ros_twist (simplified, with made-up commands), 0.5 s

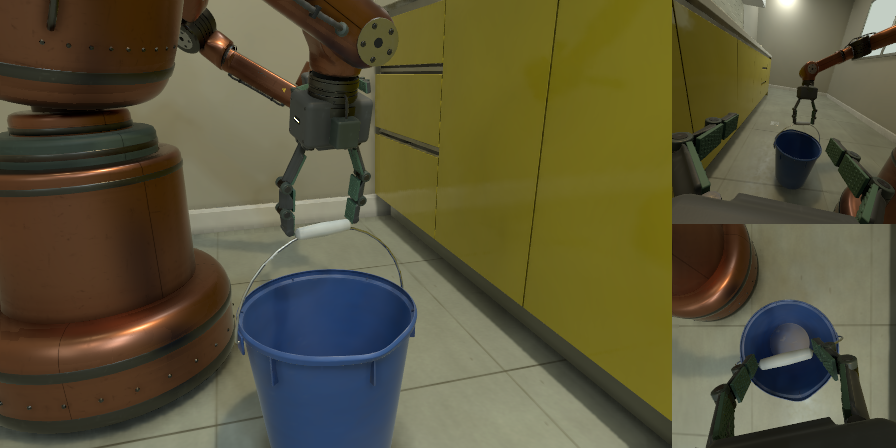R 546 34 408, -22 13 -97, 50 86 0, 94. L 348 409 565, 70 -70 -11, -71 -69 -11, 138. Camera 905 -503 612, -50 81 -32, 85 52 -3

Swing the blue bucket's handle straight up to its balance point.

right_twist: {linear: {x: 0.003, y: -0.001, z: 0.014}, angular: {x: 0.00, y: 0.00, z: 0.00}}
right_gripper: {position: 0.120}
left_twist: {linear: {x: 0.000, y: 0.000, z: 0.000}, angular: {x: 0.00, y: 0.00, z: 0.00}}
left_gripper: {position: 0.138}
